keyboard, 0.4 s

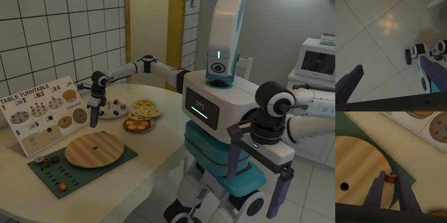R -353 718 1194, -20 98 2, 15 1 99, 27. L 227 478 490, 0 100 0, -50 0 87, 128. Base. Camera 820, 2 47 88, 100 -5 0

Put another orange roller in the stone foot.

R> d29 w114 e19 x9
